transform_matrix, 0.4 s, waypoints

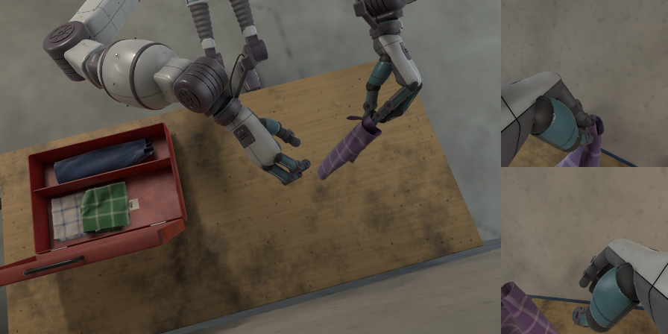R 933 -36 1249, 16 67 -72, 99 -10 13, 37, tips 21 30 153, 30 87 154, 6 87 154. L 909 153 1259, 49 -55 -68, -82 -56 -14, 0, tips 21 -47 154, 31 -63 155, 7 -58 153. Base. Camera 1165 -187 2020, -29 6 -96, 31 95 -4
right matrix: -0.016 0.987 0.162 0.933 0.734 -0.099 0.672 -0.036 0.679 0.130 -0.722 1.249; gripper: 0.037; thumb: 0.021 0.030 0.153; index: 0.030 0.087 0.154; middle: 0.006 0.087 0.154
left matrix: 0.305 -0.816 0.492 0.909 -0.619 -0.562 -0.549 0.153 0.724 -0.137 -0.676 1.259; gripper: 0.000; thumb: 0.021 -0.047 0.154; index: 0.031 -0.063 0.155; middle: 0.007 -0.058 0.153
base: 0.000 0.000 0.000

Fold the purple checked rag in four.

right matrix: 0.013 0.987 0.159 0.933 0.599 -0.135 0.789 -0.027 0.801 0.085 -0.593 1.225
left matrix: 0.436 -0.788 0.435 0.907 -0.707 -0.599 -0.377 0.166 0.558 -0.143 -0.818 1.279; thumb: 0.025 -0.082 0.139; index: 0.028 -0.039 0.144; middle: 0.007 -0.049 0.149
